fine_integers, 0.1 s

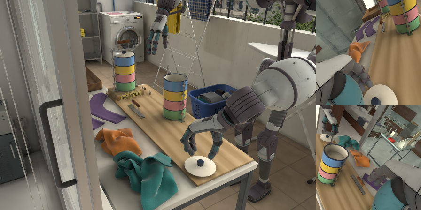R 669 -238 283, 0 1 -100, 87 50 1, 119, tips 21 -14 152, 34 130 153, 9 130 154. L 853 368 79, 0 0 -100, -50 87 0, 44, tips 21 -26 153, 33 -90 155, 9 -90 154. Base. Camera 1352 904 621, -46 -77 -45, -86 51 1
66883,-23780,28337,-15759,-27176,-101,11900,2118,-1373,15174,3405,12975,15344,870,13012,15428,85258,36762,7905,8090,-30347,58,4376,2150,-2607,15316,3349,-9011,15462,857,-9036,15440,0,0,0

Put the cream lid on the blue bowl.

66925,-23789,28335,-15760,-27179,-110,11900,2119,-1385,15218,3399,12971,15370,870,13033,15426,85308,36837,5678,8111,-30357,43,4397,2162,-2574,15321,3373,-8944,15484,856,-9057,15446,-4,3,1
